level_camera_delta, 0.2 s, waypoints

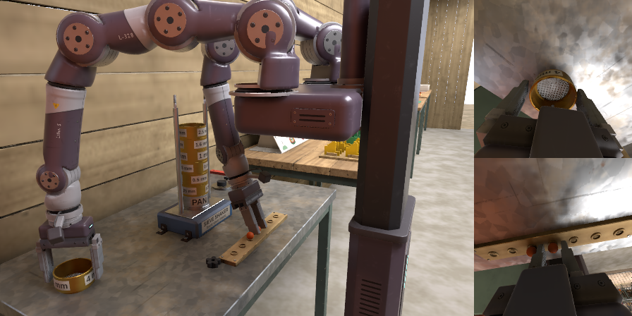R 51 419 876, 33 93 -19, 51 0 86, 32. L -362 422 668, 0 100 0, 100 0 8, 94. Base. Camera 1210, 0 24 97, 100 2 0

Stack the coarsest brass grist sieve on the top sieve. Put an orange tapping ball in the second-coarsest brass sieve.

R500500500500500500500 L500500500500500500500 B500500500
